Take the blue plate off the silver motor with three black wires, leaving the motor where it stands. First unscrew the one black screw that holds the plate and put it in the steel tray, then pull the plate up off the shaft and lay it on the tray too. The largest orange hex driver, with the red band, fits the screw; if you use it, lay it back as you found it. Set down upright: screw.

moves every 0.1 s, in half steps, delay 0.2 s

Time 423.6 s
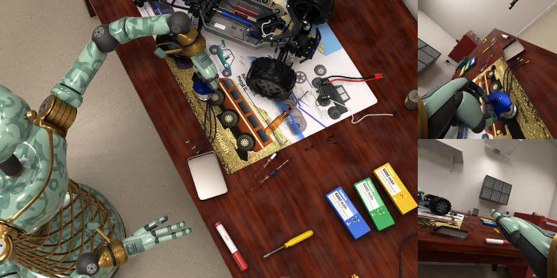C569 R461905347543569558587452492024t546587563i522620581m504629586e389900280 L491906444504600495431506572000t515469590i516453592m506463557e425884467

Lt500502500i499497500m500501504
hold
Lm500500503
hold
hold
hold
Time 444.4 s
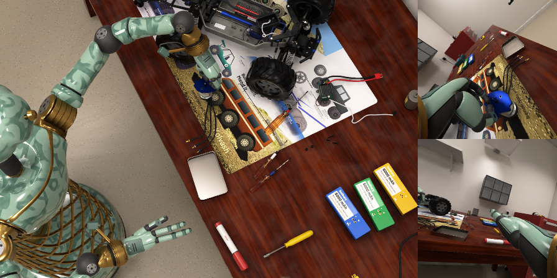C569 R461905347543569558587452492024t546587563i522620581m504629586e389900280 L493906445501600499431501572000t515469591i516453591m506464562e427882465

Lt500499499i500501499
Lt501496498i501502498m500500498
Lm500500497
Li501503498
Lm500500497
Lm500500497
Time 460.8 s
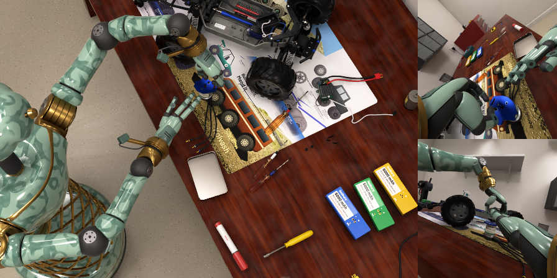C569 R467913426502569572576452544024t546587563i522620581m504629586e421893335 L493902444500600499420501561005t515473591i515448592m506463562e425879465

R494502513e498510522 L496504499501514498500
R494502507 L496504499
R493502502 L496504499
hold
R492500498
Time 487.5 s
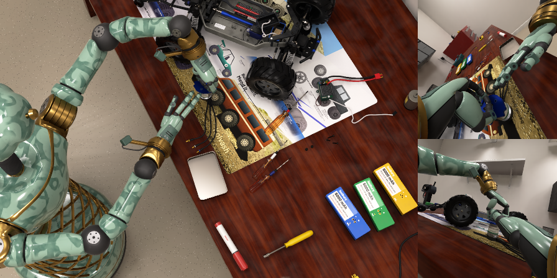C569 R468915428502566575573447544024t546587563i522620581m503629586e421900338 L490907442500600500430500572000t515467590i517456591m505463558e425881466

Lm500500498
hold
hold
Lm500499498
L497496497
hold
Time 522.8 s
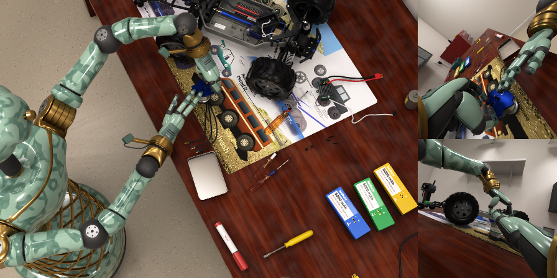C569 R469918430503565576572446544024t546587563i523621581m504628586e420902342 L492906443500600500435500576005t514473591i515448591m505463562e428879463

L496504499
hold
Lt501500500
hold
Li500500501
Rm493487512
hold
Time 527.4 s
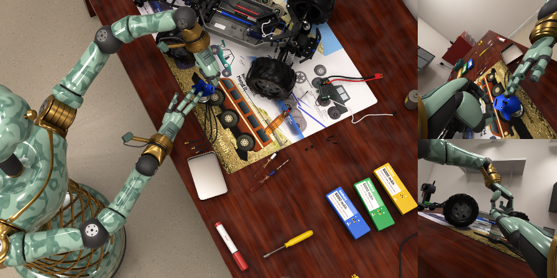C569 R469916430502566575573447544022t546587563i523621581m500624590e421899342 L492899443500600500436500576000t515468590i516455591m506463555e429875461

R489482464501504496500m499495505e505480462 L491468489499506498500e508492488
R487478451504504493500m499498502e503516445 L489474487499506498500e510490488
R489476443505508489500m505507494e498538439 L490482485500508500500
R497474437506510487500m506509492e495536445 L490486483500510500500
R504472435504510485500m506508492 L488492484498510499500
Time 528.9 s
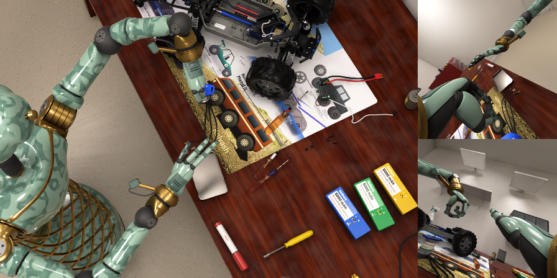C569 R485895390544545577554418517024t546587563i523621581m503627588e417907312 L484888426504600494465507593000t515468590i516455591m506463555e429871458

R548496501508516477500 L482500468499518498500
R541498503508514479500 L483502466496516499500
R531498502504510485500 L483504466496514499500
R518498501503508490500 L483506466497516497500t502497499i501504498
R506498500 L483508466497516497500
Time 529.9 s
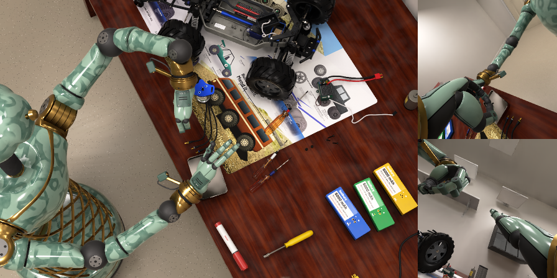C569 R502893391564527572536407502023t546587563i523620581m503627589e419912331 L476891407505599488496512599000t516468590i516456591m506463555e431871457

L485518465499516498500
L487518465496514499500
R494500498 L489512478
hold
hold
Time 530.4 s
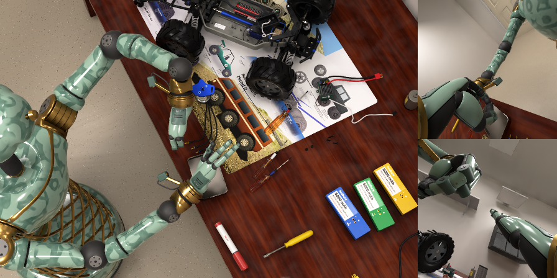C569 R502893391564527572536407502023t546587563i523620581m503627589e419912331 L473896398505599485510515598000t516468590i516456591m506463555e433872455

hold
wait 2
R495498496
R493498496
hold
hold
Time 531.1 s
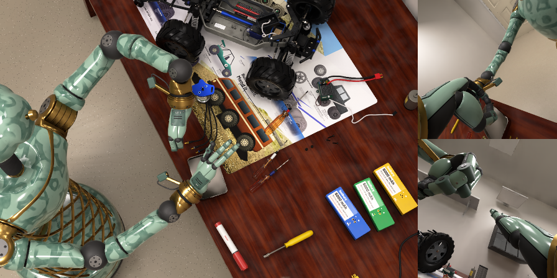C569 R501893391564527572536407502023t546587563i523620581m503627589e419912331 L473896398505599485509515598000t516468590i516456591m506463555e433872455

hold
R491494466490502497500 L496494499503496488500
R489490435483502495500 L496488499505492476500
R488488426481502495500 L497486497506492473500
R490486431481502495500 L499488498506490473500
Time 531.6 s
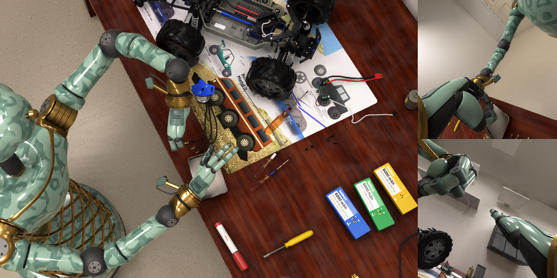C569 R501893386565529570535406507023t546587563i523620581m503627589e419912327 L473895398511598486508513599000t516468590i516456591m506463555e432872456

R495488438481502495500 L501492496506490473500
R497488445481502495500 L505492495506490473500
R498488448483502495500 L511492491506490473500
R500486450483502495500 L517492484504490472500
R501486451481502495500 L521492479504488470500
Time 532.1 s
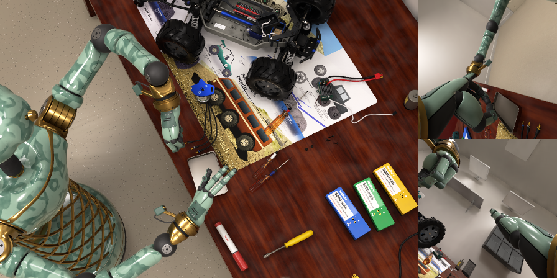C569 R500890368568538562530408524023t546587563i523620581m503627589e417903310 L476892397537593494501506600000t516468590i516456591m506463555e427871460

R503486453481502495500 L523494477506488471500
R503488459483502495500 L525494478506490473500
R502490471487502496500 L525496478506490473500
R500494485 L522500479506490471500
R497498495498500499500 L520502481506490471500
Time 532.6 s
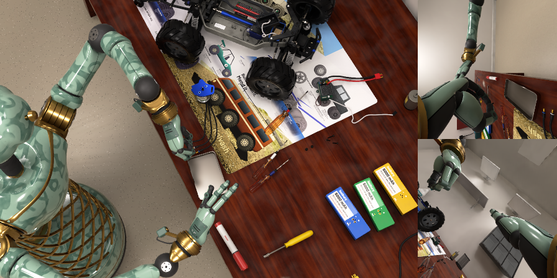C569 R502886355571545554526412539023t546587563i523620581m503627589e415893305 L484890392561579504491501600000t516468590i516456591m506463555e426867457

L518504480504490472500
L518506480504490472500e512490479
R496500499 L518508480506490473500
L518510480506490473500
L518510480506490473500
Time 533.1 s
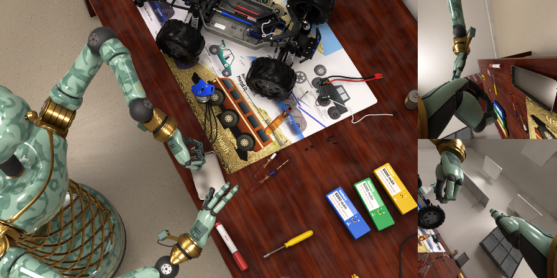C569 R503886354572545553526412540023t546587563i523620581m503627589e414891305 L491890387579559515481499598000t516468590i516456591m506463555e427862453

L518510480505492474500
L519512478505492474500t499497499
L516512480503492474500
L508508488502494484500
L501502496502498494500
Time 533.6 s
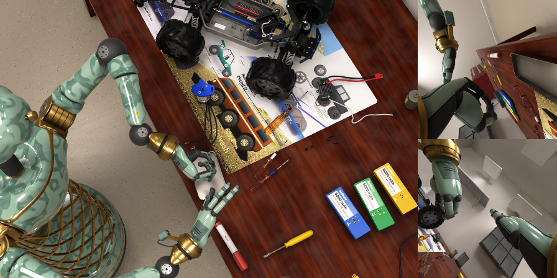C569 R503886354572545553526412540023t546587563i523620581m503627589e415891305 L497893382589537526472499596000t516468590i516456591m506463555e433861444

hold
hold
hold
hold
L496498499
hold
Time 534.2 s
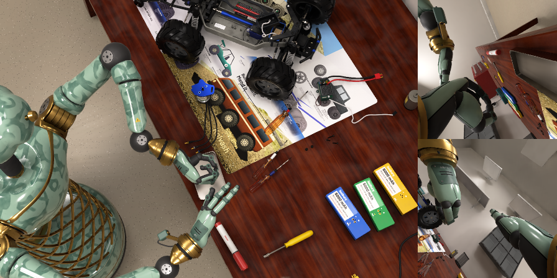C569 R503886354572545553526412540023t546587563i523620581m503627589e415891305 L498894381590533528471500596000t515468590i516456591m506463555e435862442

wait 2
R496504499 L498502499
R496516499e503516505 L498514499e503520497
R494530500e503532505 L498532499e503538497
R496542501e503546505 L498544499e503546497
R496552499e503552503 L496550499e505548495
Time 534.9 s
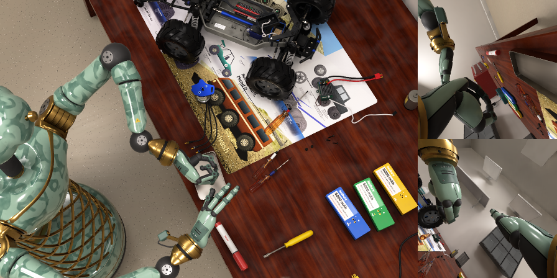C569 R503888354572545553526412540023t546587563i523620581m503627589e415892305 L498895381590532528471500596000t515468590i516456591m506463555e435864442

R496550499e503550503 L496550499e505548495
R496544499e503546505 L498546499e505546495
R494540500e503542505 L498540499e503542497
R494534500e503538505 L498532499e501540498
R496520499e502526507 L496520499e499530498
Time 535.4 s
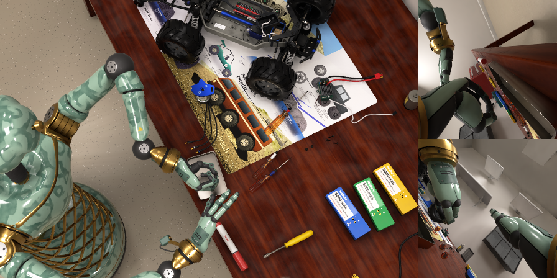C569 R503901354572545553526412540023t546587563i523620581m503627589e415905305 L498909381590533528471500596000t515468590i516456592m506463555e436877442

hold
hold
hold
hold
R496502499
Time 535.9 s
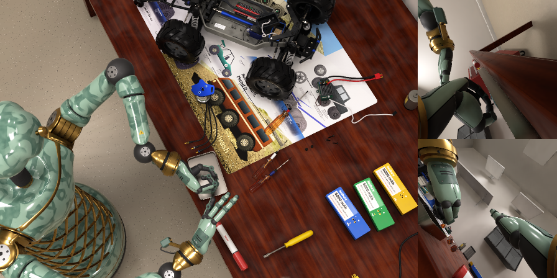C569 R503906354572545553526412540023t546587563i523620581m503627589e415910305 L498913381590532528471500596000t515468590i516456592m506463555e435882442

L498502499
L498506499497500497500
L498510499495498495500
L498510499498498493500
L499508498
L498510499499498498500
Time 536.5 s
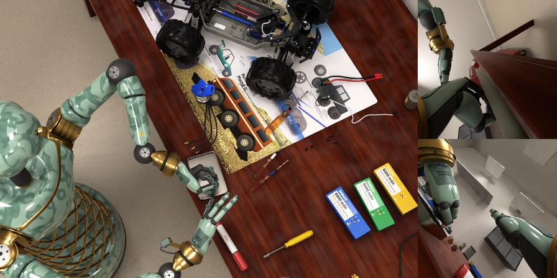C569 R503906354572545553526412540023t546587563i523620581m503627589e415911305 L498915381591531528470503595000t515468590i516456592m506463555e436884442

L498508499
L498506499t501497499
L498504499
L498502499
hold
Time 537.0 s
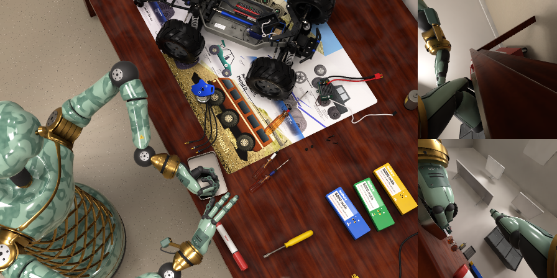C569 R503906354572545553526412540023t546587563i523620581m503627589e415911305 L498917381591529528469504595000t515468590i516456592m506463555e438885441

hold
hold
hold
L498500499
L498502499
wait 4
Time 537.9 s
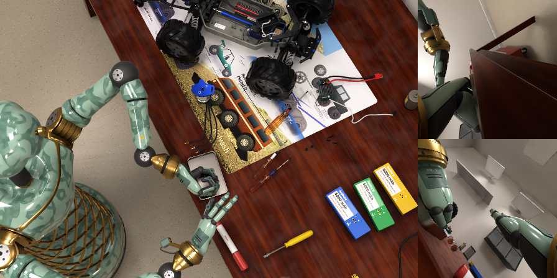C569 R502906354572545553526412540023t546587563i523620581m503627589e415911305 L498918381591530528469504595000t515468590i516456592m506463555e438885441

hold
hold
L498502499
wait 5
L498502501500500500500
L498500501499500502500
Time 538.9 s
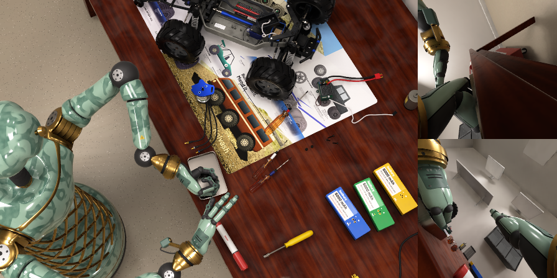C569 R502906354572545553526412540023t546587563i523620581m503627589e415911305 L498918381591530528469504595000t515468590i516456592m506463555e438885441

L498500499
hold
Lt501498499i500502498
Lm500500501
Lt501497499i500503498
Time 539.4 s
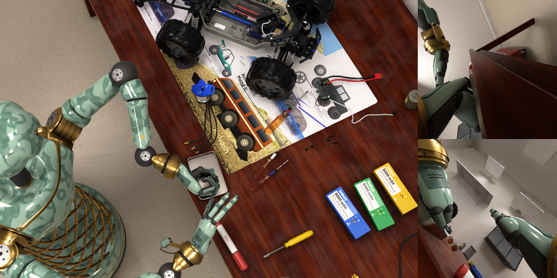C569 R503906354572545553526412540023t546587563i523620581m503627589e415911305 L498918381591531528469504595000t515468590i516456592m506463555e438885441

hold
Lm500500499
Li501504498
Li500503499
Lt500499500i500501500m500500501
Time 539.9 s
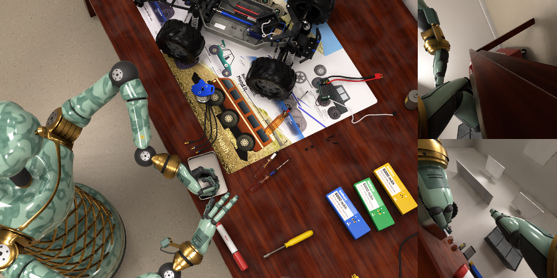C569 R503906354572545553526412540023t546587563i523620581m503627589e415911305 L498918381591531528469504595000t516468590i516456591m506463555e438885441

Lt500501500i500499500
Lt500502500i500497500
Lt500504500i499496500
Lt500505500i499495500
Lt500505500i499495500m500500503
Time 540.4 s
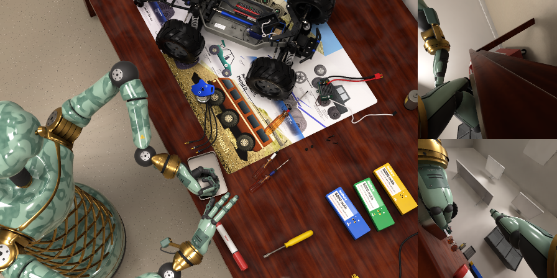C569 R503906354572545553526412540023t546587563i523620581m503627589e415911305 L498918381591531528469504595000t515469591i516455592m506463555e438885441

Lt500505500m500500505
Li500496500m500500505
Lt500503500m500500502
Li500498500m500500502
Lt500499500m500500502
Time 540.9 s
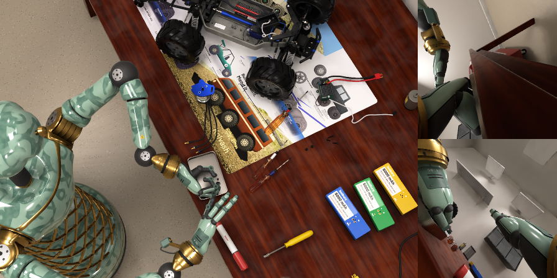C569 R503906354572545553526412540023t546587563i523620581m503627589e415911305 L498918381591531528469504595007t515475591i515448592m506463560e438885441

Lt500497499i500502499
Lt500495498i501505498m500500498
hold
hold
Lm500500497
Lt500499500
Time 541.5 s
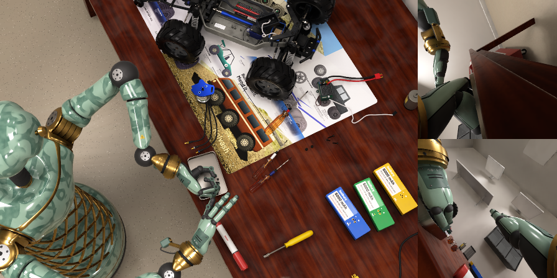C569 R503906354572545553526412540023t546587563i523620581m503627589e415911305 L498918381591531528469504595003t515473589i516450590m506463560e438885441

L498500501m500500497
L497498503m500500497
Lt500500501i499499501
L498494501i499498501m500499500
L498490499t500503502i499496502m500500505
L498486499
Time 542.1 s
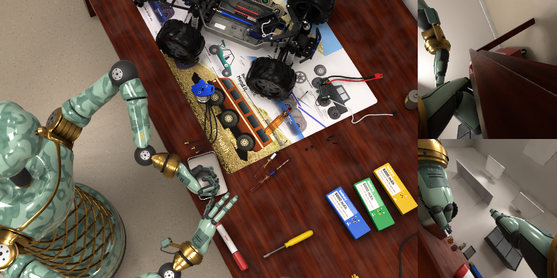C569 R503906354572545553526412540023t546587563i523620581m503627589e415911305 L498918381591531528469504595001t515471589i516452590m506463555e437885442

L496490499t500502501m500500505
Lm500500504
Lm500500502
R496498499 L498498499
R496488499e503490505 L498488499e503490497
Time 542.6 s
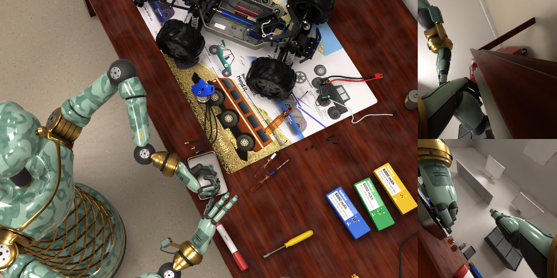C569 R503906354572545553526412540023t546587563i523620581m503627589e415911305 L498916382591531528469504595006t515473591i515448592m506463562e437884442

R496472501e503474505 L498472499e503474497
R494458500e503462505 L496458499e503462497
R494450498e502456507 L496448499e501456496
R496450499e504454507 L498450499e501456496
R496454501e504458507 L498454499e501458496
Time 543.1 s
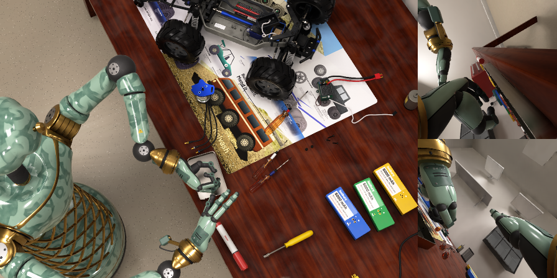C569 R502898354572545553526412540023t546587563i523620581m503627589e414905305 L498908382591531528469504595006t515473591i515448592m506463562e436879442

R496460499e503462505 L498460499e503462497
R496464499e503464505 L498462499e505464497
R496472499e503470503 L498470499e507468496
Le507482496
hold
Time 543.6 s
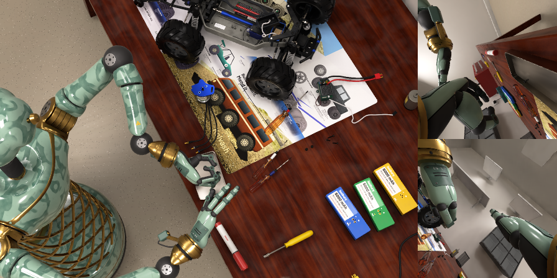C569 R503887354572545553526412540023t546587563i523620581m503627589e414893305 L498896382591531528469504595006t515473591i515448592m506463562e436867442

R496500499 L496500499
hold
R494498500
R494498500
Lt500502502i500498503m499500502
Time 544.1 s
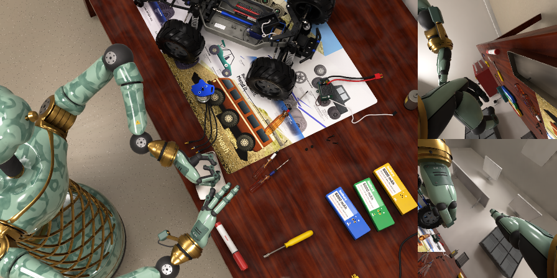C569 R503886354572545553526412540023t546587563i523620581m503627589e415891305 L498896382591531528469504595006t515473591i515448592m506463562e437864442

Lt500511510i498487511m499499515
Lt501525513i499474513m498483534
Lt499531510i501470508m498455539
Lt500525504i502478502m498455528
Lt499513500i504488499m500467510
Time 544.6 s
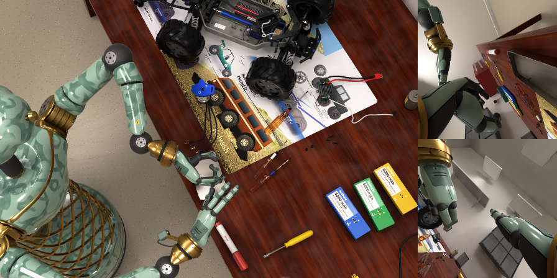C569 R503886354572545553526412540023t546587563i523620581m503627589e414891305 L498896382591531528469504595034t515489602i513429605m504458586e436864442

Lt499506499m501486500
Lm501490500
Lt499502499
Lt499502499i501498499
hold
